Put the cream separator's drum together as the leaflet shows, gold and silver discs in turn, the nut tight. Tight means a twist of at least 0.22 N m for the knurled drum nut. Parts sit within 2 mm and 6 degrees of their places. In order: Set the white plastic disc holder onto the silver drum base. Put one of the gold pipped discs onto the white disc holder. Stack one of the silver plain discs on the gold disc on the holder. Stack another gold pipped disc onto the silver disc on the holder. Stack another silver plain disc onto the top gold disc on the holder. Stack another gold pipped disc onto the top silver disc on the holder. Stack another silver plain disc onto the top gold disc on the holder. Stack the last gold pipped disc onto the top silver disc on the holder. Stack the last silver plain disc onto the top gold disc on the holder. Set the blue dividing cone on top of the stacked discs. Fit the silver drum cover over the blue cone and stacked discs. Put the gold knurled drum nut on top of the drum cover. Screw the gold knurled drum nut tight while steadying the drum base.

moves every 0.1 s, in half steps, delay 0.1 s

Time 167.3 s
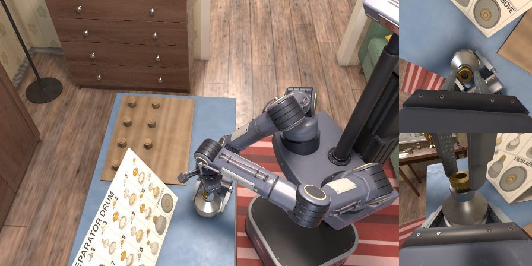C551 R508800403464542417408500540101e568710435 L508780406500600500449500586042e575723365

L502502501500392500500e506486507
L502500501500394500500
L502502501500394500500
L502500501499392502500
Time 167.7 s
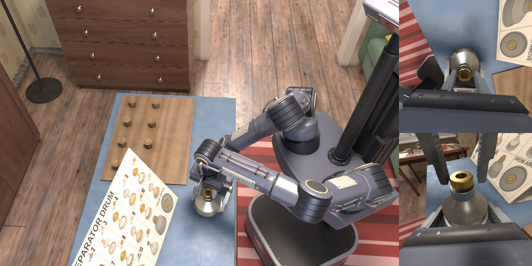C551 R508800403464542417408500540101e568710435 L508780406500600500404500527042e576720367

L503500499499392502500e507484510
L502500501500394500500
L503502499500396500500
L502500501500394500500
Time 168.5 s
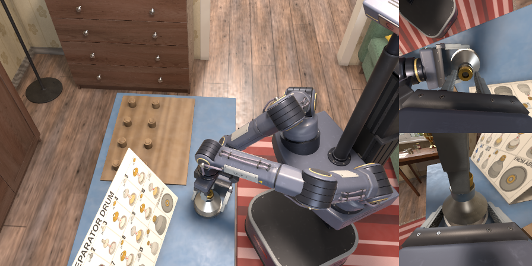C551 R508800403464542417408500540101e568710435 L508780406500600500471500404042e579713372

L502500501500396500500
L502502501500394500500e504488515
L502502501500394500500
L502502501500394500500
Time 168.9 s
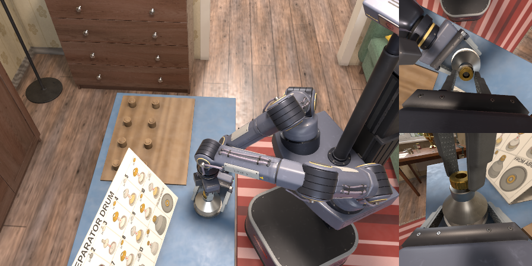C551 R508800403464542417408500540101e568710435 L508780406500600500545500411042e580710375

L502500501500394500500
L502500501500396500500
L503500499499394502500e507486514
L502500501499392502500
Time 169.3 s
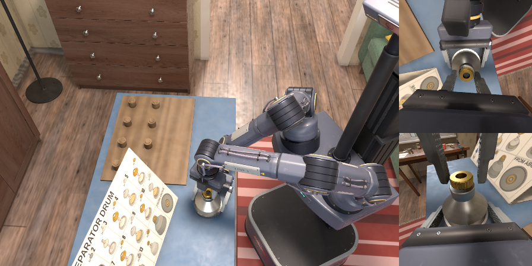C551 R508800403464542417408500540101e568710435 L508780406500600499597500475042e581706380

L502502501502400501500
L502502501502436501500
L503502499500476500500
hold
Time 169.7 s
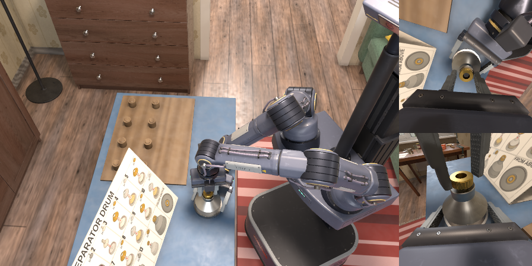C551 R508800403464542417408500540101e568710435 L508780406500600500599500514042e581705382

L504500502500500500480
hold
L502502501
hold
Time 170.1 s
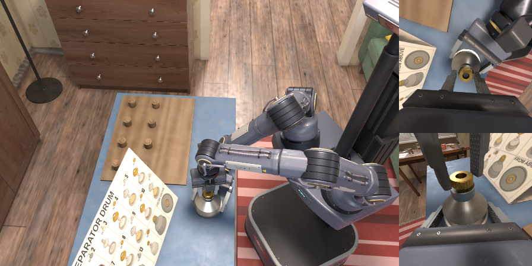C551 R508800403464542417408500540101e568710435 L509780406500600500599500514034e581705382

hold
hold
L500502500499508502500
L500502500499546502500
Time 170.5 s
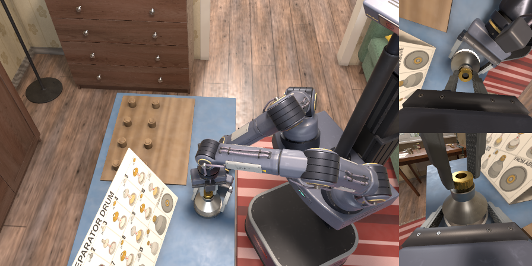C551 R508800403464542417408500540101e568710435 L509780406500600500600500509032e581705382

L500502500499588502500
L500502500499612502500e494516475
L498502499500616500500
L498502499502616501500
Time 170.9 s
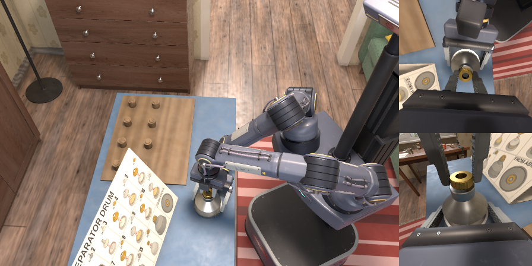C551 R508800403464542417408500540101e568710435 L509780406501600500577499437032e580707378

L497502501502618501500
L497502501499616502500
L497502501499616502500e493518481
L497502501501616503500
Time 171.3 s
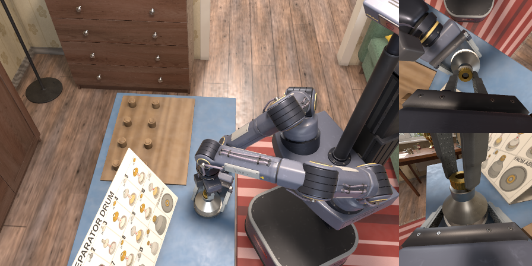C551 R508800403464542417408500540101e568710435 L509780405501600500506500400032e579711374

L497502501501620503500
L498502504501618503500
L498502504499618502500e494520484
L498502504500618500500
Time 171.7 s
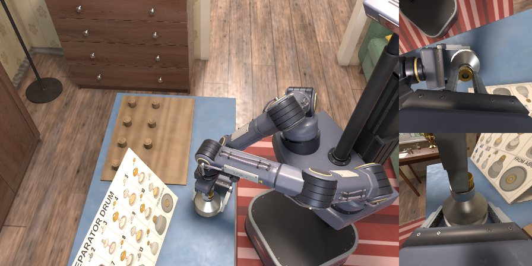C551 R508800403464542417408500540101e568710435 L509780405500600499438500421032e578714370

L498502504502618501500
L498502504502616501500
L498502504502616501500e492520488
L498502504502618501500
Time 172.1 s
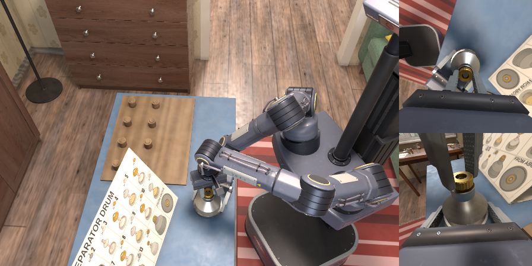C551 R508800403464542417408500540101e568710435 L509780405500600499400500504032e577718368

L498502504502616501500
L498502504502616501500e493520490
L500502504500620500500
L500502504500616500500
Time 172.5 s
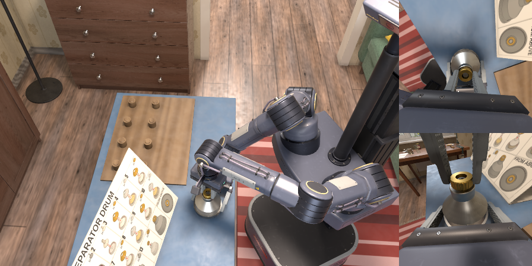C551 R508800403464542417408500540101e568710435 L509780405500600500428500569032e576722365

L501502503500616500500e493520492
L501502503500616500500
L501502503500608500500
L501500503500572500500
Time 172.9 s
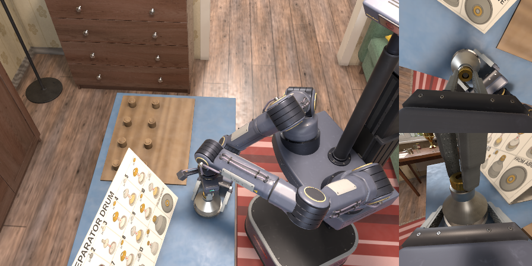C551 R508800403464542417408500540101e568710435 L509780405500600500500500600032e575726363

L501500503500530500500
hold
hold
L499500502500500500510
hold
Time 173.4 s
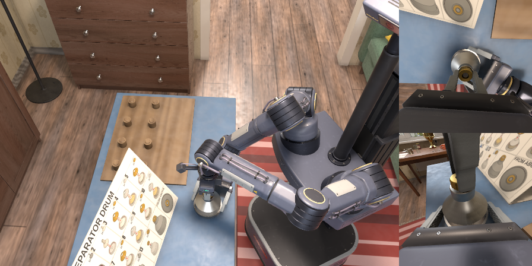C551 R508800403464542417408500540101e568710435 L509780405500600500513500599032e574726363

hold
hold
L504502502500492500500
L504502502500456500500
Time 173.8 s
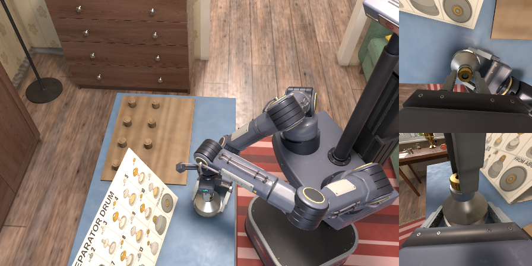C551 R508800403464542417408500540101e568710435 L509781406500600500508500600042e574726364

L502500501500416500500e505490504
L502500501499394502500
L502502501500388500500
L502502501500392500500e505484509
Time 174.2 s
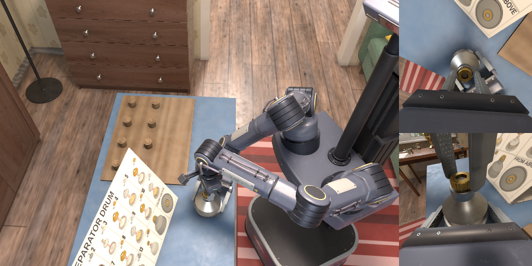C551 R508800403464542417408500540101e568710435 L508781406500600500438500579042e575723365

L503500499500390500500
L503500499500388500500
L502500501500388500500
L502502501500390500500e504486511
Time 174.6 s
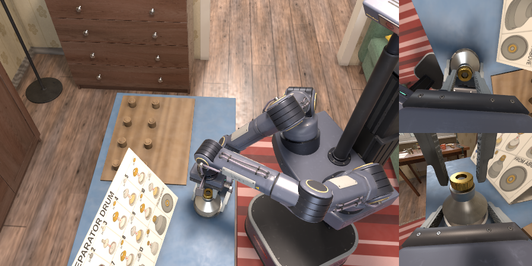C551 R508800403464542417408500540101e568710435 L509780406500600500401500511042e576719367

L502502501499390502500
L502502501500390500500
L502500501500388500500
L502500501500388500500e505484513
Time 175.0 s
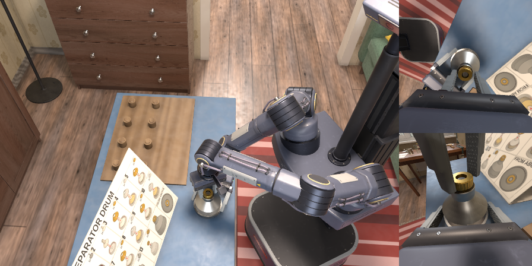C551 R508800403464542417408500540101e568710435 L508780406500600500423500436042e578716369

L504500502500390500500
L503502499500392500500
L502500501500388500500
L502500501500390500500e504484515
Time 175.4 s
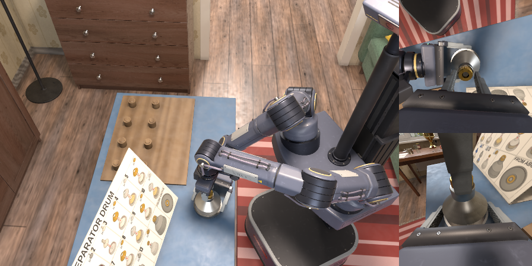C551 R508800403464542417408500540101e568710435 L509780406500600500492500400042e579712372

L502502501500390500500
L502502501500392500500
L502500501500390500500
L502500501499390502500e505486518
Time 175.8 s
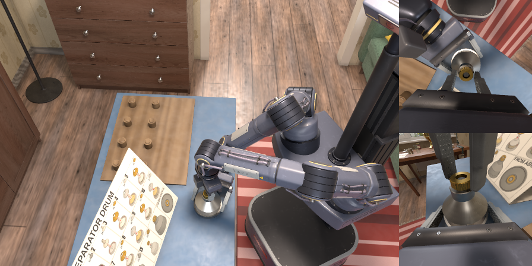C551 R508800403464542417408500540101e568710434 L508780406500600500565500424042e580709376

L502502501499390502500
L502502501500388500500
L502500501502388501500
L502500501502392501500
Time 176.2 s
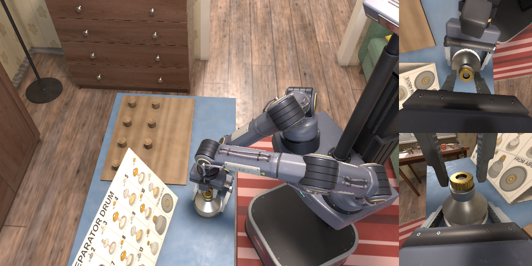C551 R508800403464542417408500540101e568710435 L508780406500600500600500494042e581706380

L503500499500398500500
L503502499500436500500e502494510
L502502501499474502500
hold
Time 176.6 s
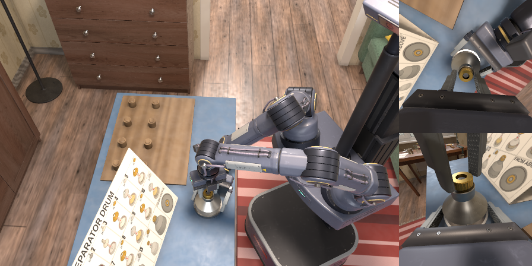C551 R508800403464542417408500540101e568710435 L508780406500600500595500532042e581704383

L502500501500500500480
hold
hold
hold
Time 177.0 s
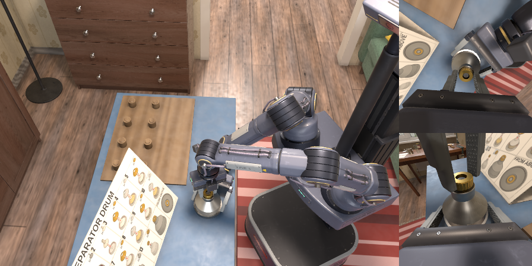C551 R508800403464542417408500540101e568710435 L509780406500600500595500533032e581704383

hold
hold
L500502500499508502500
L500502500499544502500
L500502500499582502500
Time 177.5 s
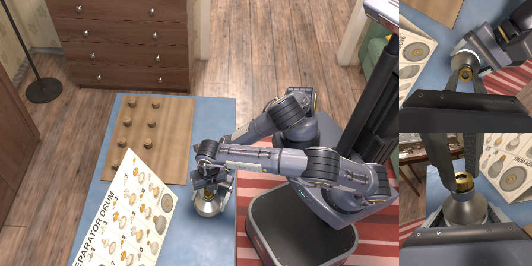C551 R508800403464542417408500540101e568710435 L509780406500600500598500520032e581705382

L500502500499602502500
L498502499499608502500e493516477
L498502499499608502500
L498502499500608500500
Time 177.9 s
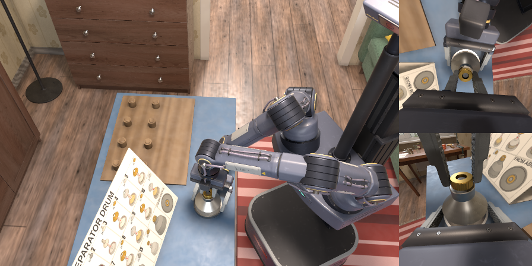C551 R508800403464542417408500540101e568710435 L509780406500600500586500448032e580707378

L497502501500608500500
L497502501499608502500
L497502501501610503500e494518480
L497502501501610503500
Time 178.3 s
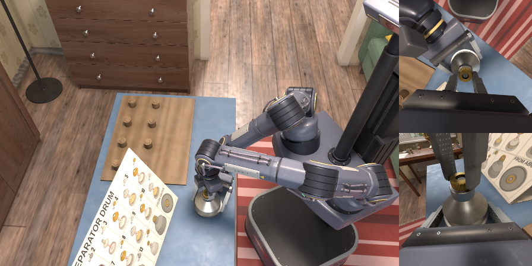C551 R508800403463542417408500540101e568710435 L509780405501600500516500401032e579710374

L497502503501610503500
L497502503501610503500
L497502503502608501500e492520483
L497502503502608501500
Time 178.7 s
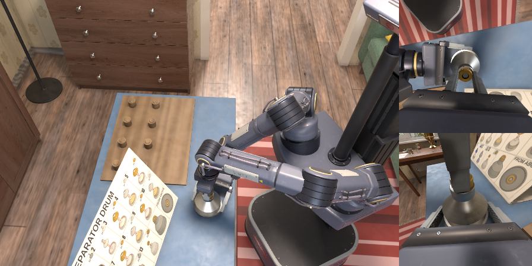C551 R508800403464542417408500540101e568710435 L509780405501600499450500413032e578714371

L498502504502608501500
L498502505502610501500
L498502505502608501500e492522488
L498502505502610501500
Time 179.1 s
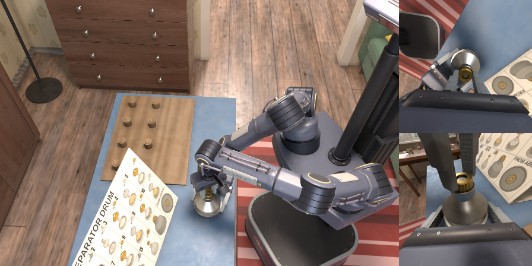C551 R508800403464542417408500540101e567710435 L509781405500600499404500472032e577717368

L499502506502610501500
L499502506502608501500
L500502504502590501500
L500502504500572500500e494516495
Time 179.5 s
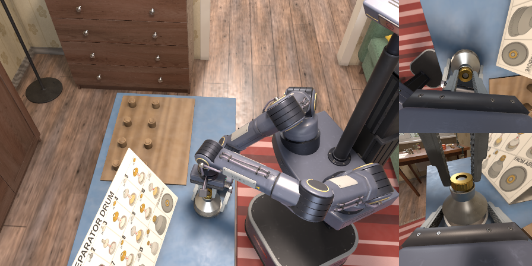C551 R508800403464542417408500540101e568710435 L509781405500600500410500543032e576720366

L500502504500564500500
L500502504500562500500
L502502505500564500500
R502502501500500500500 L502502501500488500500
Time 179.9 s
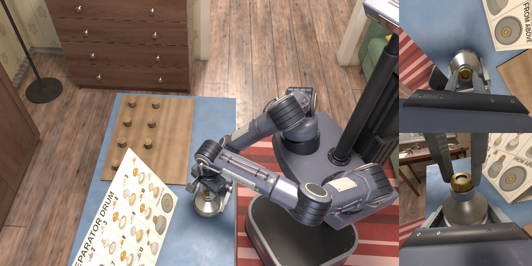C551 R508800403463542417409500541101e568710435 L509781405500600500437500577033e576723365

hold
hold
hold
hold
L502500501500530500500
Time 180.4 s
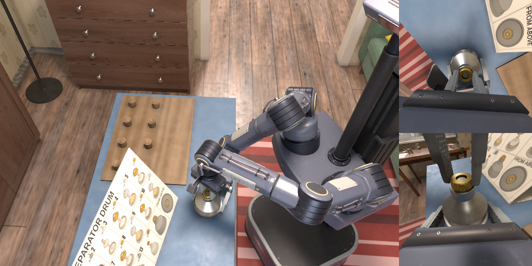C551 R508800403463542417408500540101e568710435 L509781405500600500425500566032e576722365

L502500501500560500500e495512496
L502500501500578500500
L502502501500574500500
L504502502500548500500
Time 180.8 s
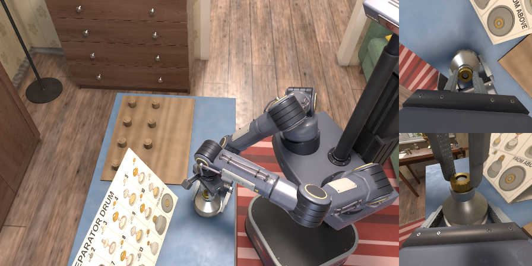C551 R508800403462542417409500542101e568710434 L508781405500600500461500592034e575724364

hold
hold
hold
L502502501500518500500
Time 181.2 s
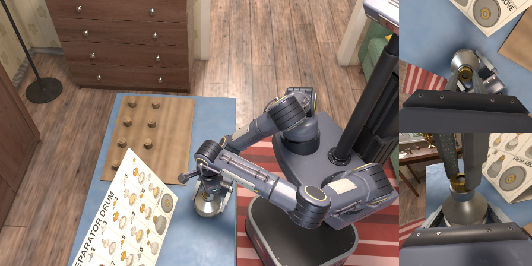C551 R508800403463542417409500541101e568710434 L509781405500600500469500595032e575724364

L502502501500534500500
L502502501499528502500
hold
hold
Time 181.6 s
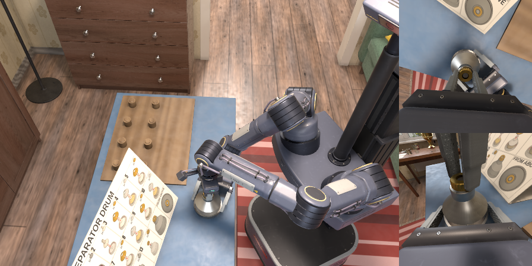C551 R508800403462542417409500541101e568710434 L509781405499600500482500598033e575725364

R502502501500498500510 L503502499498504499523
hold
hold
hold
hold
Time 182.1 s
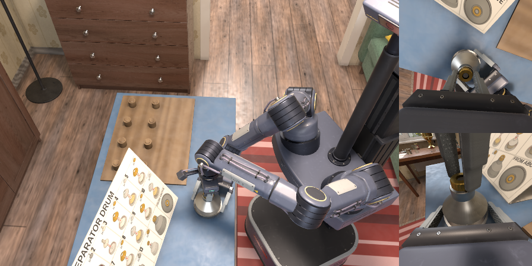C551 R508800403463542417409500541110e568710434 L509781405500600499484501599056e575725364

R502500501
R501500503 L501498503
R505500509 L501488503
R511498520 L504474502
